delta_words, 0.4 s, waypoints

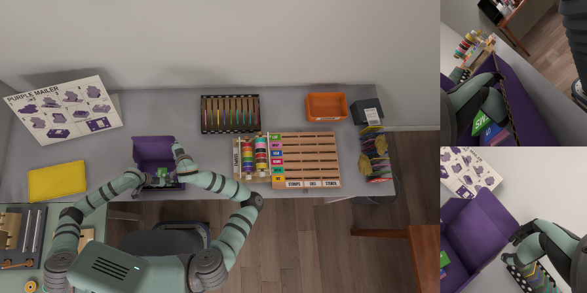R -189 1155 300, -16 98 15, -29 -19 94, 26, tips 13 20 104, 18 58 105, 4 59 105. L -290 1404 199, 2 100 -2, -100 2 -7, 81, tips 13 25 94, 18 -100 97, 5 -106 95. Base. Camera 2206, -1 96 27, 100 1 0

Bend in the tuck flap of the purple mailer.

R left 40 up 22 away 61 tipaway 1 cw 10 tipleft 6 open 1t500500500i500500500m500500500 L left 2 down 6 tipaway 1t500493504i500501501m499505503 B500500500
